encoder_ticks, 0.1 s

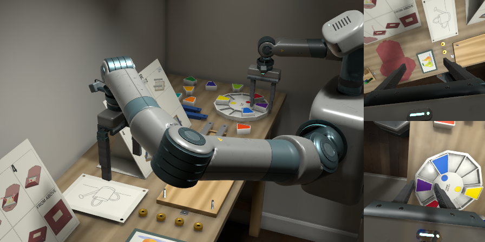R joints 70 80 -72 103 -94 88 -75, 500 -552 36, 0 0 -100, 99 15 0, 68. L joints 137 63 -121 106 113 -97 39, 515 423 279, 0 0 -100, 0 -100 0, 128. Torso joints 619. Base. Camera -204 1402 1052, 43 -77 -47, -87 -49 2
2840,2954,1226,3226,979,3053,1193,68,3611,2762,676,3249,3330,947,2487,128,619,0,0,2048

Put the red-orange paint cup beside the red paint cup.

2859,2956,1234,3231,989,3079,1194,68,3611,2762,676,3249,3330,947,2487,128,619,0,0,2048
